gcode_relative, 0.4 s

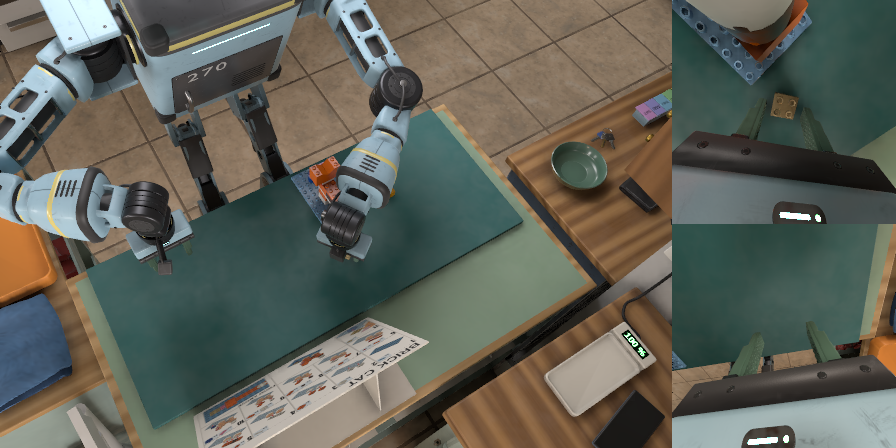R 419 -294 945, -1 1 -100, 2 -100 -1, 60. L 541 56 827, -10 15 -98, 82 58 0, 49. Base. Camera 981 -294 2019, -38 27 -88, 51 86 4

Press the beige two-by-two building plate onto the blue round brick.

T2 G91 G1 X-0.1 Y-0.1 Z-0.5 A0.0 B0.0 C0.0 S18.9
